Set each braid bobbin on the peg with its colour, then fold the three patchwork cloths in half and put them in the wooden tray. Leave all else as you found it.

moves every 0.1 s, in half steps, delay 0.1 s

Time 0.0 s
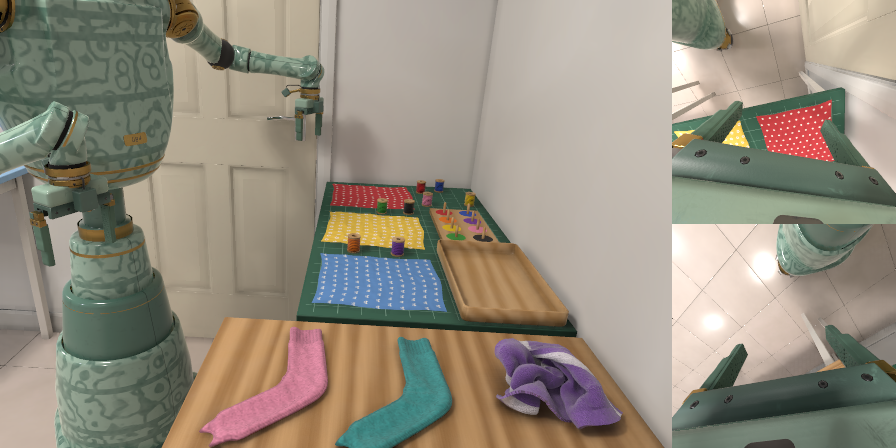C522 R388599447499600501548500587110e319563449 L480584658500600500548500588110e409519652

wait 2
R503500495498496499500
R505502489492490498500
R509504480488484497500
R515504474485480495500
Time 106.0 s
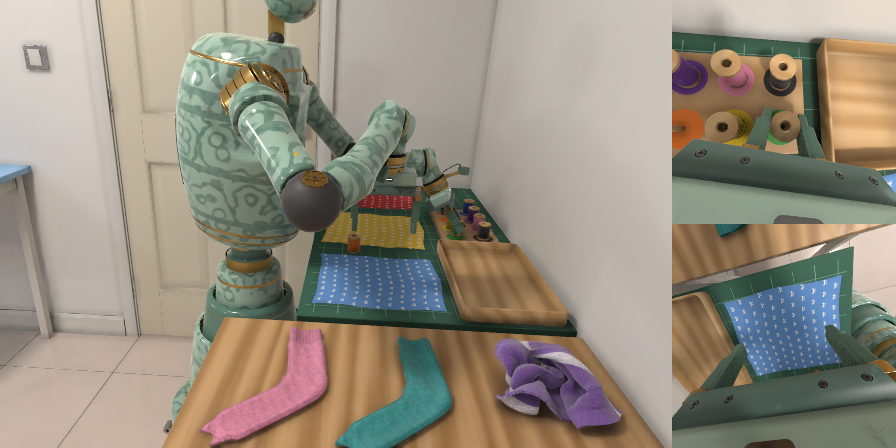C522 R528597480500600500400500505110e492561420 L592625558556582486475500403033e517590622

L500508500
hold
hold
L498500500500500500512
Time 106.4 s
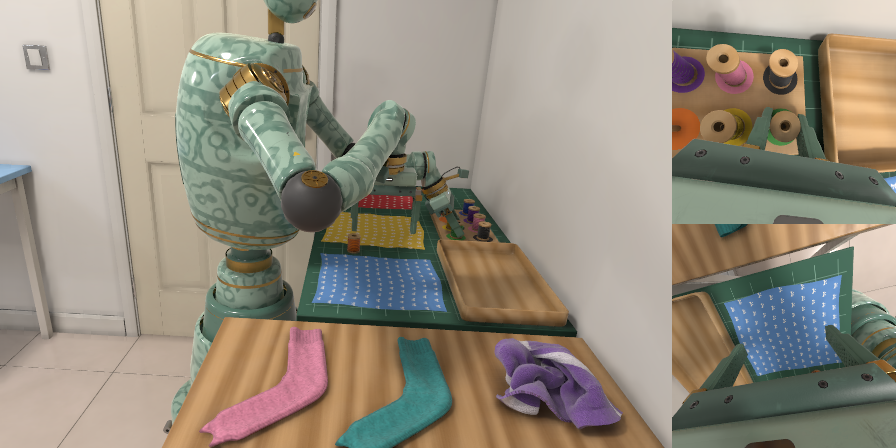C522 R528597480500600500400500505110e492561420 L592627558556582486475500403033e516591622

hold
hold
hold
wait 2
L498488502
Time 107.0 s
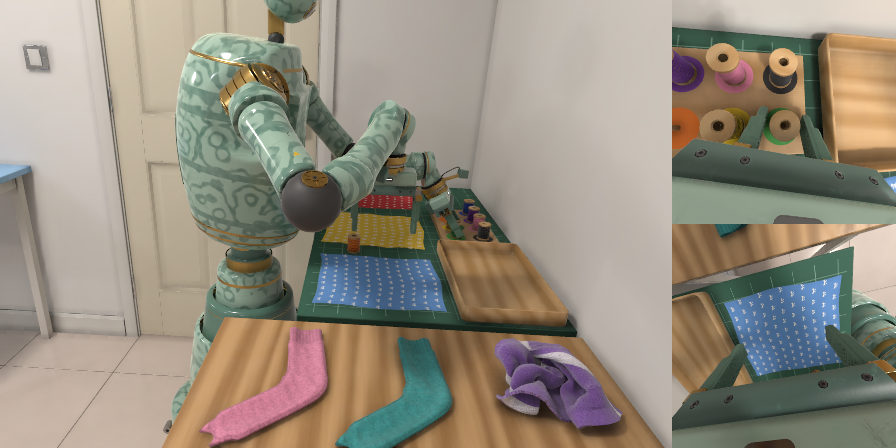C522 R528597480500600500400500505110e492561420 L592627558556582486475500403045e516591622

L494474504
L488456503
L482444503500502500500
L474440501500506500500e498498506
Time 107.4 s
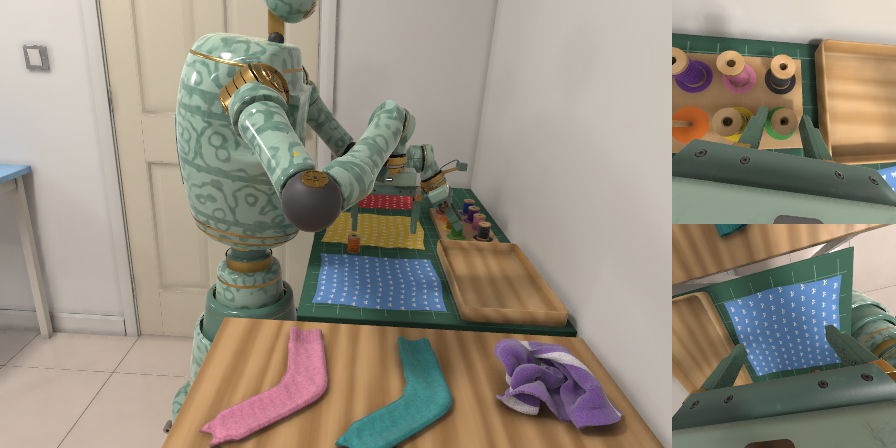C522 R528597480500600500400500505110e492561420 L591620559556582486475500403045e516590623

L466446496500510500500
L455466488500520500500
L445490483500528502500
L439500479500534502500
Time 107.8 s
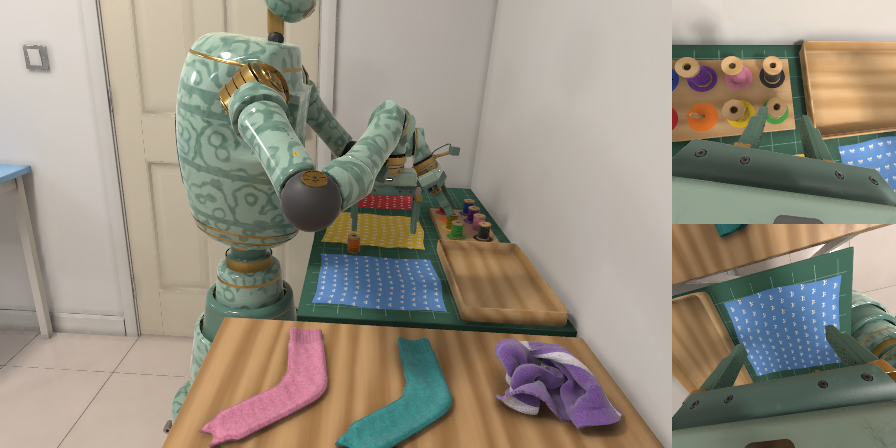C522 R528597480500600500400500505110e492561420 L583611557554582480464500407045e516590625

L441502477500534500511
L441500477500534500500
L439502479500534502500
L439500479500534502500e485504517
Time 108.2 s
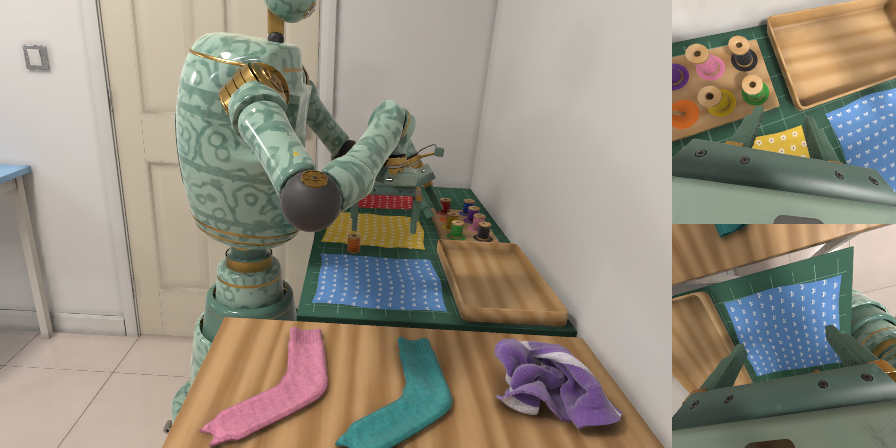C522 R528597480500600500400500505110e492561420 L570611552547582467443500418056e513590631

L439500477500534500500
L439500477500534500500
L439502479500534502500
L439502481500534502500
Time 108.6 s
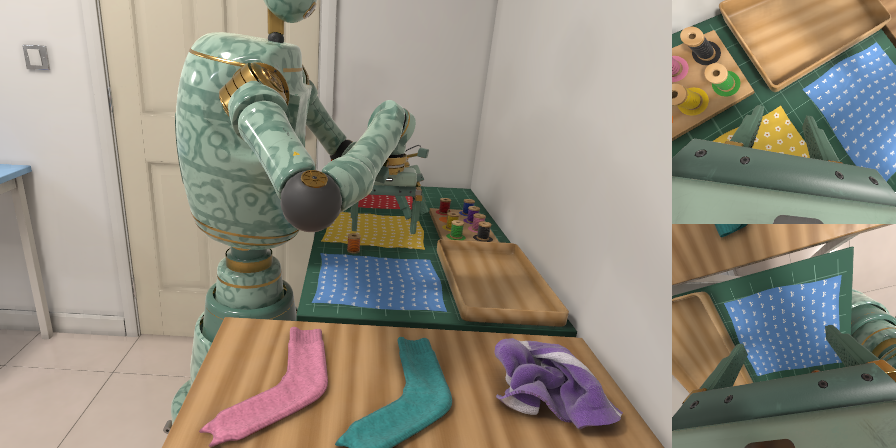C522 R528597480500600500400500505110e492561420 L557612548538582457424501435056e510591634

L439500481500534500500
L439500481500534500500e492504508
L437500479500534502500
L437500479500534502500
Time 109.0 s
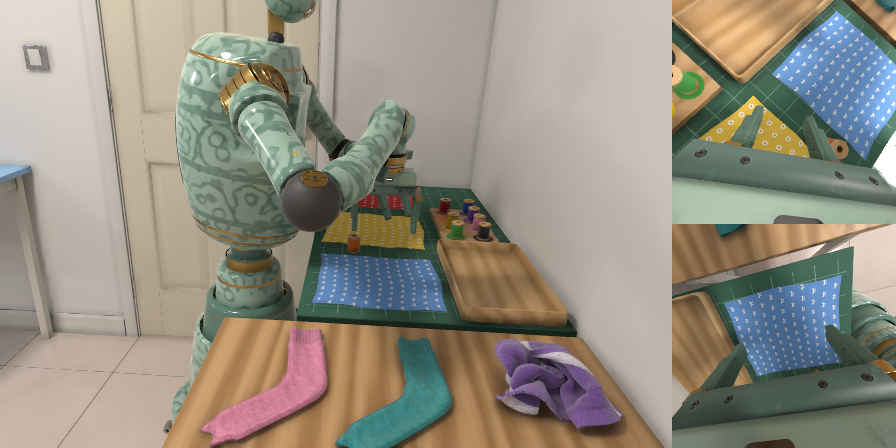C522 R528597480500600500400500505110e492561420 L544612544526582449410500455056e509591637

L437502479500532500500
L431508479498522500500
L423516476e471526487
L427516478500504502500e465530480
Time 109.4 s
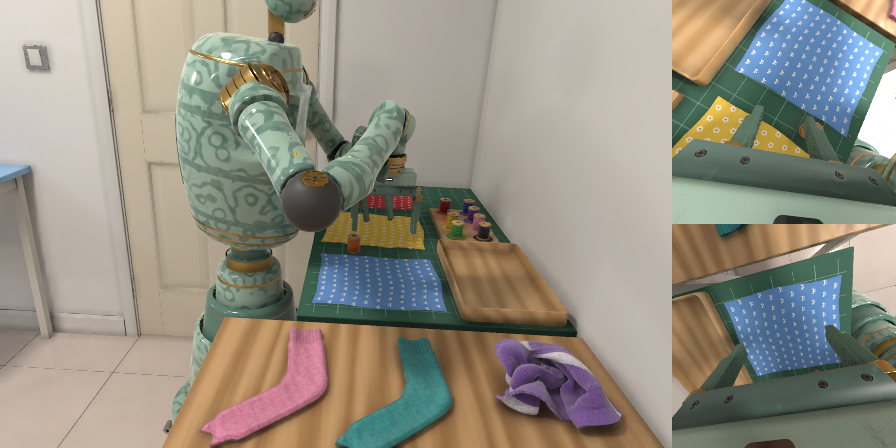C522 R528597480500600500400500505110e492561420 L531613539516582444404500473056e507592637

L437514481e469526480
L453512486500500500500
L468508490
L484504495
